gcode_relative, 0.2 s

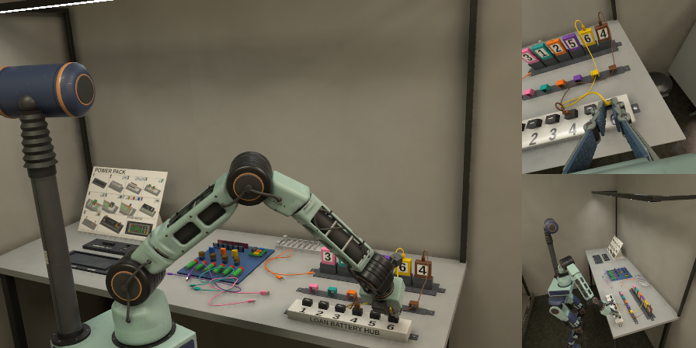R 537 -383 925, 67 17 -72, 23 -97 -1, 14. Base. Camera -607 -933 1644, 74 63 -26, 64 -77 -6

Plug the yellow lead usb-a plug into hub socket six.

G91 G1 X-0.1 Y0.0 Z0.5 A0.0 B0.0 C0.0 S0.0
